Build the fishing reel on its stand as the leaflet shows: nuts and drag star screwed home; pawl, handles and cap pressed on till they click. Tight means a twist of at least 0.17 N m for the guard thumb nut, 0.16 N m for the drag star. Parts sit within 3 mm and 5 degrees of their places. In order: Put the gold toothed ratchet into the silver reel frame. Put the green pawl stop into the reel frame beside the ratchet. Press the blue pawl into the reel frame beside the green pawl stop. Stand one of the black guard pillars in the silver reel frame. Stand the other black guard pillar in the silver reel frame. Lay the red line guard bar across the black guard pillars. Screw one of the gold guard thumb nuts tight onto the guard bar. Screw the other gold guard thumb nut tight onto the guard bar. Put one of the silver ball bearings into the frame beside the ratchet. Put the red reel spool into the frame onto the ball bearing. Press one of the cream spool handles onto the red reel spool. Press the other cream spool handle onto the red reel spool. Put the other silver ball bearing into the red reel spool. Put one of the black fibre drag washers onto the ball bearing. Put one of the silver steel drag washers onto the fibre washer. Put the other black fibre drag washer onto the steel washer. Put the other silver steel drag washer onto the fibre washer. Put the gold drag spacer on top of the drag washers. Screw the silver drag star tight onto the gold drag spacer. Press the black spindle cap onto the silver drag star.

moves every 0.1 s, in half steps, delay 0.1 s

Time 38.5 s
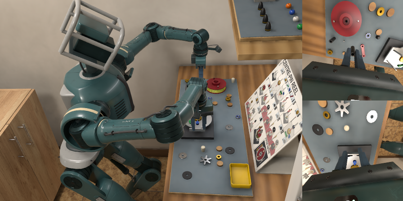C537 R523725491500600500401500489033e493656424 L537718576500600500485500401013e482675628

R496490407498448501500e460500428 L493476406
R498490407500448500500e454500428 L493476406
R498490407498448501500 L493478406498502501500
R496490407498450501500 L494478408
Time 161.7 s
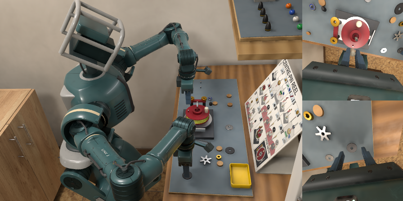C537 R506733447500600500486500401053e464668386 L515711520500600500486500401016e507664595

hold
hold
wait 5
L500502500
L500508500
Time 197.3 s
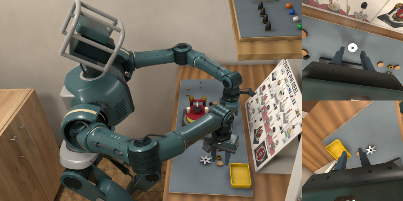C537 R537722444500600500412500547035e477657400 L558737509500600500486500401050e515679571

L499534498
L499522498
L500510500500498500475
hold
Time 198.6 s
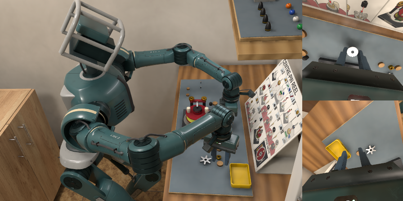C537 R537722444500600500412500547035e477657399 L558733508500600500486500401032e515677571

L462420511e493454527
L445434518
L429446521
L421454521
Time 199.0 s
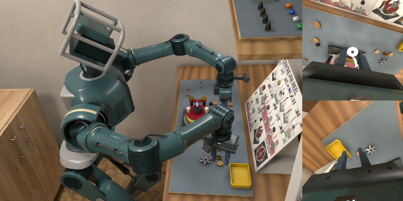C537 R537722444500600500412500547035e477657400 L550716511500600500486500401032e514668577

L419456524
L421460523
L427466521
L448490515
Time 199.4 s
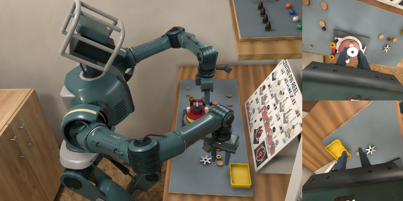C537 R537722444500600500412500547035e477657399 L531705516501600500486500401032e510663589

L473514508e496500514
L488518501
hold
L500502500
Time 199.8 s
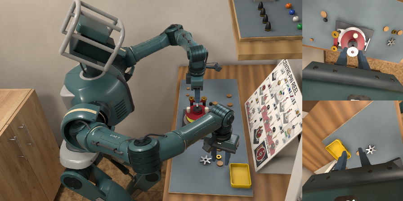C537 R537722444500600500412500547035e477657399 L525706518500600500486500401032e509664591

hold
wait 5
L500502500
L499506498
L498510499
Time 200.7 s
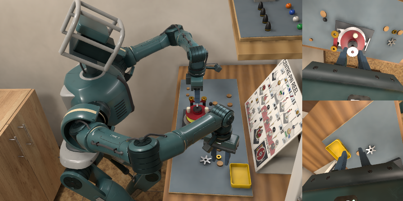C537 R537722444500600500412500547035e477657399 L525707518500600500486500401032e509664591

L498512499
L500512500
L500512500
L500510500
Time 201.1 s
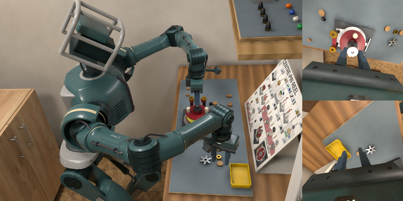C537 R537722444500600500412500547035e477657399 L525709518500600500486500401032e509665591

L500506500
hold
hold
L500518500
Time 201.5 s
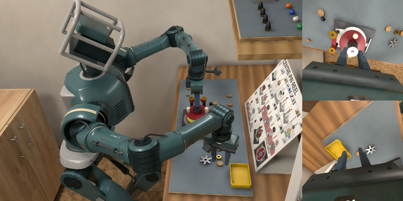C537 R537722444500600500412500547035e477657400 L525710518500600500486500401032e509666591

L500534500
L501534502
L500524500500500500514
L500512500500500500509
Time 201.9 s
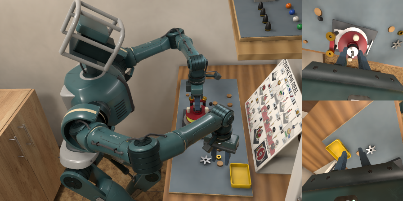C537 R537722444500600500412500547035e477657399 L525716518500600500486500401032e510668592

L502504499
hold
hold
hold
L498484501
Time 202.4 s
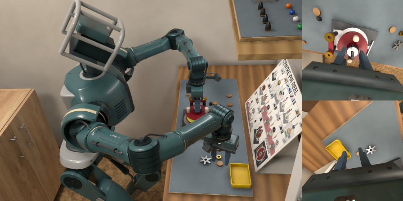C537 R537722444500600500412500547035e477657399 L525717518500600500486500401041e510669592

L498468501
L501454502
R501500502 L505450511500500500483
R503506516 L516456539500496500500
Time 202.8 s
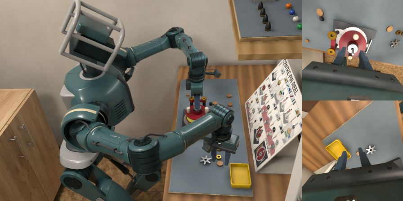C537 R537722444500600500412500547035e478657400 L525710518500600500486500401041e509665592

R505514532 L525470570500490500500e474488553
R509522552 L532496589500486500500e467500566
R509528566 L533518592500484500500
R511530572 L534528594500484500500
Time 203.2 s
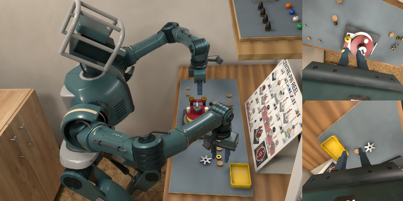C537 R538725451500600499412500547035e481658403 L530705531500600500492500400024e504665602

R510528568e532504547 L534530594500486500500
R506524548 L533528592500486500500
R505522530 L534528594502486499500
R501514512 L533526592502486499500
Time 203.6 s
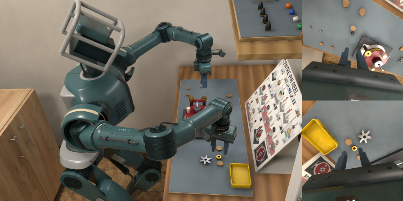C537 R540731465500600499412500547035e488659413 L537711552500600499504499400024e496670615

L533526592500486500500e466510535
L533526592500486500500e467504530
L532526589502486499500
L525526565502490499500
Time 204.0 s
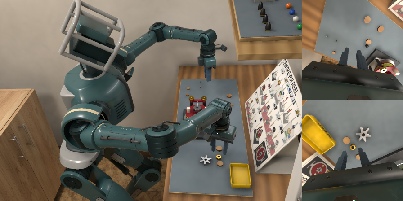C537 R540733466500600499412500547035e489660414 L545717573500600499514499401024e488672623

L517524543500494500500
R500500500 L508512521500496500500
L502504506
hold
